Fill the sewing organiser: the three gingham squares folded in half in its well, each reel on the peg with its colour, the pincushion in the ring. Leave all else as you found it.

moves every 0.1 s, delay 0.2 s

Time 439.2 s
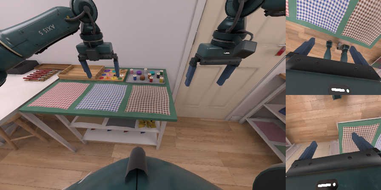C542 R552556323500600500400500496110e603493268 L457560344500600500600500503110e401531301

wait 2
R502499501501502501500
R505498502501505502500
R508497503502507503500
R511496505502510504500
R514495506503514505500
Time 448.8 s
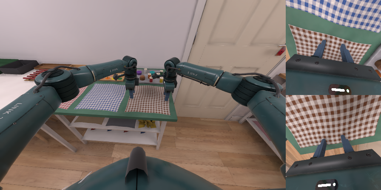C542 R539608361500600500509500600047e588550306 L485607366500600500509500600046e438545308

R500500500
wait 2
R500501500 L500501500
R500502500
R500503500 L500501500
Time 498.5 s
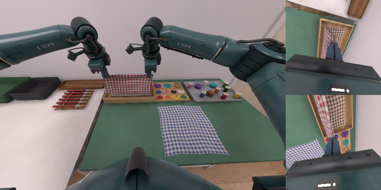C542 R508565361499594535497465594002e575527310 L454565359499594535497465593002e397524292

R499500524505500500500 L500500523505500501500
R499499523505500500500 L500500523505500500500
R500499523505500501500 L500500524505500500500
R500500524505500501500 L499500524505500500500
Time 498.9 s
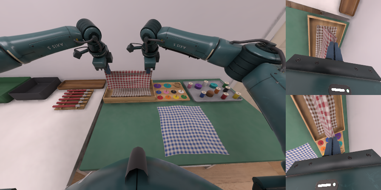C542 R507565372499591542497458591002e572528311 L454565369498591542497458591002e400525294

R500500523505500500500 L500500523505500500500
R500501523505500500500 L500501523506500500500
R500503523506500500500 L500503523506500501500
R500505521506500500500 L500505522505500501500
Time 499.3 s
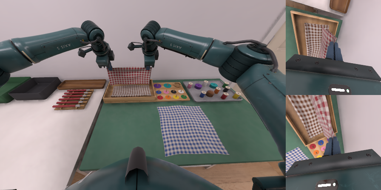C542 R508565382499587549498451587002e568528311 L454565380499588548497452587002e404526297

R500508517505499500500 L500509517505500500500
R499512513504499500500 L499512512505500500500
R499511508503500501500 L499511508504500500500
R500508505503500501500 L500508505
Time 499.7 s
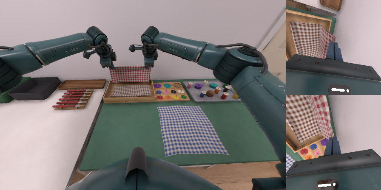C542 R508568391498584555497445584002e565530312 L454569389498584555497445584002e408528300

R501504502 L500505502501500500500
hold
R500500500
hold
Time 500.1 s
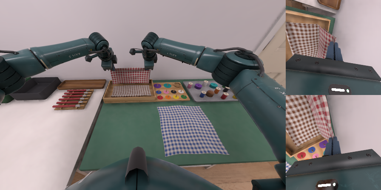C542 R508572392498582557497443582002e565533312 L454572390498582557498443582002e408531300

hold
hold
hold
hold
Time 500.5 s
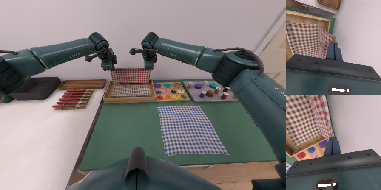C542 R508572392498582557497443582002e565533312 L454572390498582557498443582002e408531300

hold
hold
hold
hold
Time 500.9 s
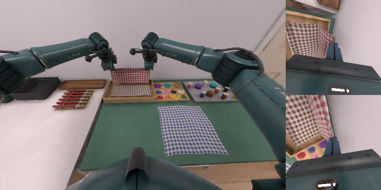C542 R508572392498582557497443582002e565533312 L454571390498582557497443582002e408531300

R500502500 L500502500
R500505499 L500504500
R500508498 L500508499
R500509498 L500510498
R500510497 L500511497
R500511495 L500511496
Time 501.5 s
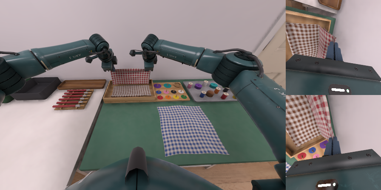C542 R508574392498582557497443582002e566534312 L454573390498582557497443582002e408531300

R500511494 L500511494
R500511493 L501510493
R500511492 L501510492
R500510491 L500510492
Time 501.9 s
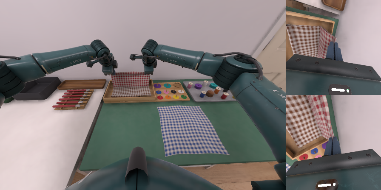C542 R507578390498582557498442582002e567536312 L454578388498582557497443582002e406533299

R501509491 L500510491
R501509492 L500509491e495498497
R500509492 L501509491e495499497
R500509491 L501508491
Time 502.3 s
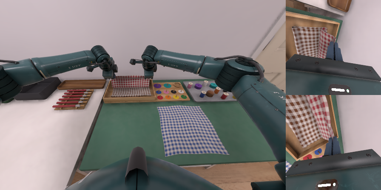C542 R508583386498582558497442582002e570538312 L454583385498582557497443582002e404535298

R501509491 L500509491
R501510491 L500509492
R500509491 L500509491
R500509491 L500509491
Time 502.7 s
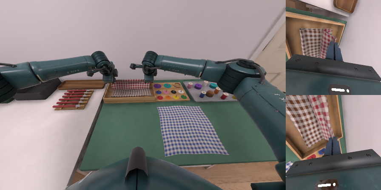C542 R508587382498582558497442582002e572539312 L454587381498582557497443582002e401536297

R500509491 L501509491
R501509491 L501509491
R501509491 L500509491
R500509491 L500509490
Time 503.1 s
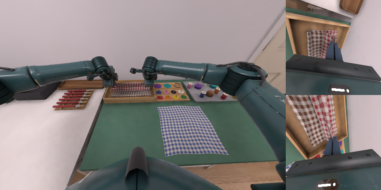C542 R508591378498582558497442582002e574541311 L455591377498582557497443582002e399537296

R500508490 L500508491
R500508491 L500508491
R500509491 L500509490
R501509491 L500509491
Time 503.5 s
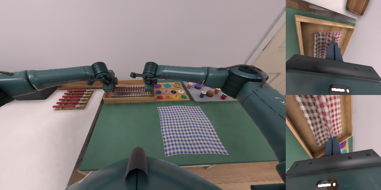C542 R508595374498582557497442582002e576543311 L455595373498582557497443582002e397539294

R501508491 L501508492
R500507492 L501507493
R500505494 L500505494
R500504496 L500504496
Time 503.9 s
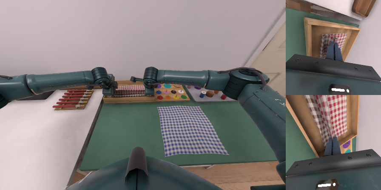C542 R508598370498582557498443582002e578545310 L455598369498582557497443582002e396541293

L500502498
L500501499
hold
hold
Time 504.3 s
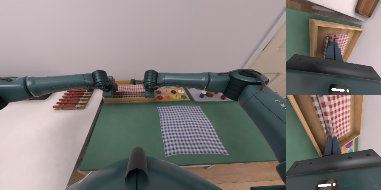C542 R508600368498582557497443582002e578545310 L455600367498582557497443582002e395541293

R500500499 L500500499
R500500498 L500500498
R500500497 L500499497
R501500496 L500499496
R501499495 L500500496
